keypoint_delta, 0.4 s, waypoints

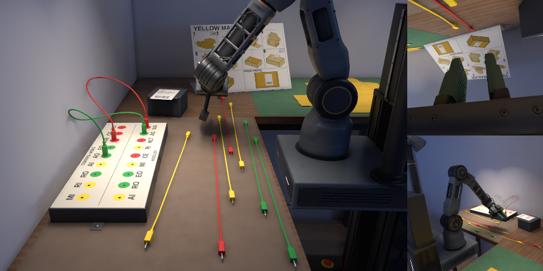R 32 335 1131, 6 52 85, -100 -2 9, 28. Base. Camera 442, 0 40 92, 100 0 0

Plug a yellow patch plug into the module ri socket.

R531569512480484515480484505 B500500500
